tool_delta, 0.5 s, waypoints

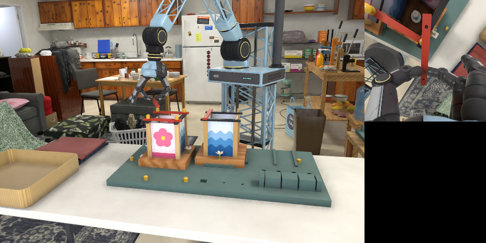R -139 282 1363, -7 100 -2, -97 -7 -24, 8, tips 0 -19 158, 30 94 176, 0 13 160, -30 102 174. Base. Camera 542, -1 27 96, 100 3 0

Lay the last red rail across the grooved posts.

R564423498502506422492t500506496m500491495r500506496
